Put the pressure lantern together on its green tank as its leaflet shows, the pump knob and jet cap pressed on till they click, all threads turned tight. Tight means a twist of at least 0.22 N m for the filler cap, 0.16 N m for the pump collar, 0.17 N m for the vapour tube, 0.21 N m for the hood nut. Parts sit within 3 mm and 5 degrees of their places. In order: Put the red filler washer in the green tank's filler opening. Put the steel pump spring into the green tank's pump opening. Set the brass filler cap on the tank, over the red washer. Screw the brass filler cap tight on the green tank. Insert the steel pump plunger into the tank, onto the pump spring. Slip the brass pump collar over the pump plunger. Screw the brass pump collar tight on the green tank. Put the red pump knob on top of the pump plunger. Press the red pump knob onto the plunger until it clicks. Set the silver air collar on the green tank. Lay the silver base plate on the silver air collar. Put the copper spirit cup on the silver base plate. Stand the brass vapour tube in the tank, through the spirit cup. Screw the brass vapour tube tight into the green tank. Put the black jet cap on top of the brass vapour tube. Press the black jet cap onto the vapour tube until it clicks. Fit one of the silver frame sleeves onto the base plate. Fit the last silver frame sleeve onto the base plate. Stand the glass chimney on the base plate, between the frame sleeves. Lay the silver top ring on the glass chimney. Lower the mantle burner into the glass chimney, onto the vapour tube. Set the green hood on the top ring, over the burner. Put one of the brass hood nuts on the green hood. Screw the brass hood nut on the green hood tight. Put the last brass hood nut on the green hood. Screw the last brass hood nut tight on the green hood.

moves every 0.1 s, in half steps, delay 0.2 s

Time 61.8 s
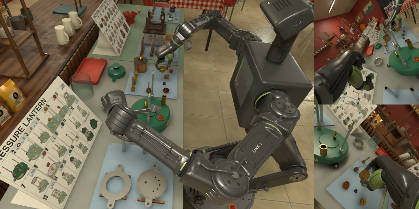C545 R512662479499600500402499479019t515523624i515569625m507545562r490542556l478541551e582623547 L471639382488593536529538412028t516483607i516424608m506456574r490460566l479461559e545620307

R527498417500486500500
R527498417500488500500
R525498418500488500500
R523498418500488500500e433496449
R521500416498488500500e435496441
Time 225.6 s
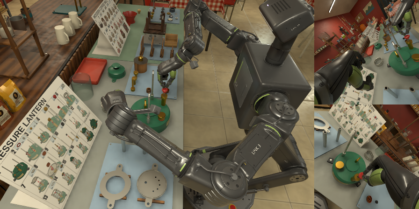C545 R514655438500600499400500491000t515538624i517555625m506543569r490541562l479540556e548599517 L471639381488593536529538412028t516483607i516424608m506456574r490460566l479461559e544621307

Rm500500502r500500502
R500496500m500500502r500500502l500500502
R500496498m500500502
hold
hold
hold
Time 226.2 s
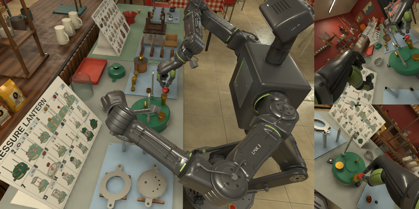C545 R514655438500600499400500491000t515537624i516556626m506543573r490541566l479539559e548599517 L471639381488593536529538412028t516483607i516424608m506456574r490460566l479461559e544621307

Rt500498501i499503501m500501502
Rt499487503i500516503m499502514
R502498502t499470502i502532502m498516536
Rt500460499i504539498m499546546
Rt501465496i505528497m501558533
Ri506518496m502538514
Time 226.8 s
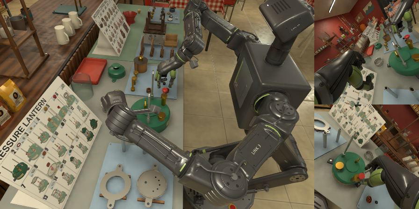C545 R514655438500600499400500491022t514523627i516574629m505546592r490541566l479539560e548599517 L471639381488593536529538412028t516483607i516424608m506456574r490460566l479461559e544621307

Rm501521501
hold
Rm500506499
R502476502
R502442502
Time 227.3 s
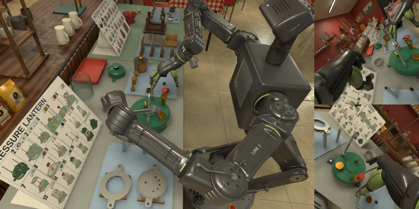C545 R514655438500600499400500491096t515488623i524604625m506605626r490541566l479539560e548599517 L471639381488593536529538412028t516483607i516424608m506456574r490460566l479461559e544621307

R484424497500498500500
R457426492500496500500
R433448486500492500500
R412476483500490500500e479500470
R402494484500490500500
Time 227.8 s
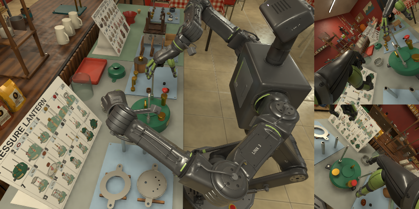C545 R507639436500600499401500488096t515488623i524604625m506606625r490541566l479539560e550594515 L471639381488593536529538412028t516483607i516424608m506456574r490460566l479461559e544621307

R401498488500490502500
R402500498500490502500
R400498508500490502500
R401498520500490502500e479518468
R402500530500490502500
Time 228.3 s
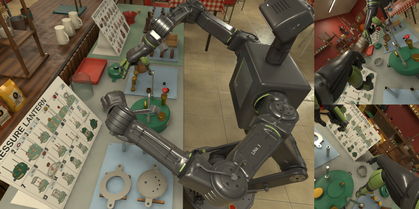C545 R482638433501600500402501480096t515488623i524604625m506606625r490541566l479539560e543597506 L471639381488593536529538412028t516483607i516424608m506456574r490460566l479461559e544621307

R405500538498490502500
R407502542498490502500
R421524539500492502500
R440556531500494502500
R464582521
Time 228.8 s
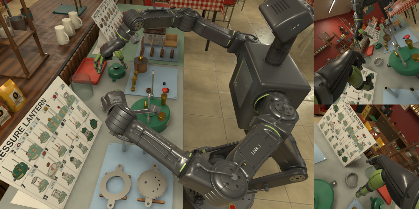C545 R453639442501600499405501469096t515488623i524604625m506606625r490541566l479539560e537603496 L471639381488593536529538412028t516483607i516424608m506456574r490460566l479461559e544621307

R487596511e492546505
R498600504e497546510
R502600502500500502500e499546508
R504596500e496550502
R502586502e498548498
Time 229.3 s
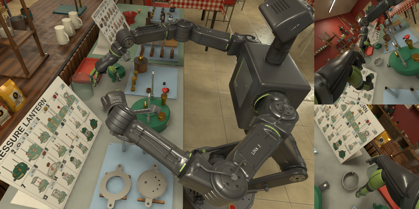C545 R446660446501600500405501467096t515488623i524604625m506606625r490541566l479539560e534615494 L471639381488593536529538412028t516483607i516424608m506456574r490460566l479461559e545621307

R502572502e500538496
R504562502
R502542500
R502530502
R502516502
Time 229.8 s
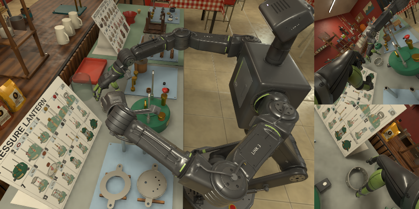C545 R446684446501600500406500467096t515488623i524604625m506606625r490541566l479539560e533626494 L471639381488593536529538412028t516483607i516424608m506456574r490460566l479461559e545621307

R504508502
hold
hold
hold
R504508502
R506520503
